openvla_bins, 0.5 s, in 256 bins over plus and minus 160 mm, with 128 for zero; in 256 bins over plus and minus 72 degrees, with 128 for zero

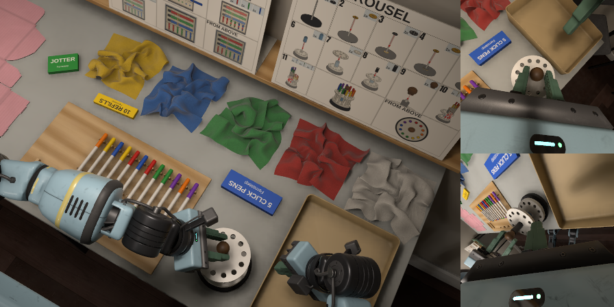R 106 233 986, -46 15 87, 61 77 20, 0. L -18 193 998, 61 28 75, 10 90 -41, 31. Base. Camera 1163, 0 -42 -91

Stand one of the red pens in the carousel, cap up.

128 128 128 128 128 128 1 126 127 124 128 128 128 98 128 128 128
